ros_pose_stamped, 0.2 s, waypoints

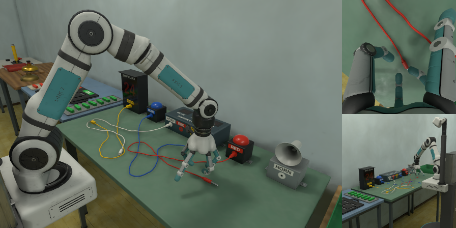R 510 -238 48, -1 0 -100, 28 -96 0, 44, tips 0 -30 133, 109 -35 133, 18 24 133, -18 24 133, -113 -37 129. Base. Camera -67 -647 582, 65 64 -41, 70 -71 2
pose: {position: {x: 0.5105, y: -0.2378, z: 0.0485}, orientation: {x: -0.990, y: -0.141, z: 0.004, w: 0.000}}
gripper: {position: 0.0440}
thumb: {thumb_x: 0.0000, thumb_y: -0.0300, thumb_z: 0.1326}
index: {index_x: 0.1086, index_y: -0.0354, index_z: 0.1330}
middle: {middle_x: 0.0179, middle_y: 0.0241, middle_z: 0.1326}
ring: {ring_x: -0.0179, ring_y: 0.0242, ring_z: 0.1328}
little: {little_x: -0.1131, little_y: -0.0368, little_z: 0.1287}
base: {forward: 0.0000, left: 0.0000, turn_left: 0.000}

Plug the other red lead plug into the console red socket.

pose: {position: {x: 0.5102, y: -0.2380, z: 0.0427}, orientation: {x: -0.990, y: -0.143, z: 0.004, w: 0.000}}
gripper: {position: 0.0438}
thumb: {thumb_x: 0.0000, thumb_y: -0.0299, thumb_z: 0.1326}
index: {index_x: 0.1126, index_y: -0.0369, index_z: 0.1287}
middle: {middle_x: 0.0177, middle_y: 0.0240, middle_z: 0.1325}
ring: {ring_x: -0.0177, ring_y: 0.0241, ring_z: 0.1329}
little: {little_x: -0.1127, little_y: -0.0367, little_z: 0.1287}
